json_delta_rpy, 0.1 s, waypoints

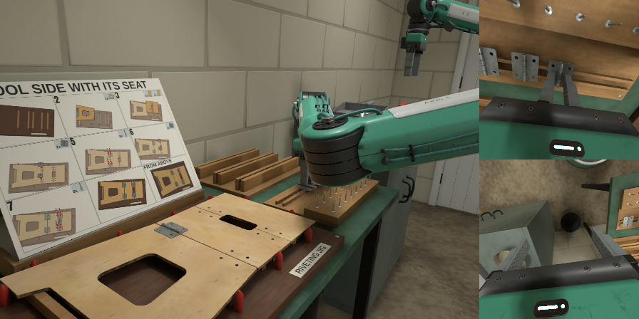R 459 -345 319, 0 0 -100, 0 100 0, 110. L 601 109 23, 0 0 -100, 0 100 0, 16. Base. Camera 218 972 338, 56 -78 -27, -81 -59 4

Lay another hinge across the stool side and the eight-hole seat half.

{"right": {"position": {"x": -0.2, "y": -0.1, "z": 0.0}, "rotation": {"roll": 0.0, "pitch": -0.1, "yaw": 0.0}}, "left": {"position": {"x": 0.2, "y": 0.0, "z": -7.8}, "rotation": {"roll": 0.0, "pitch": -0.2, "yaw": 0.0}}}
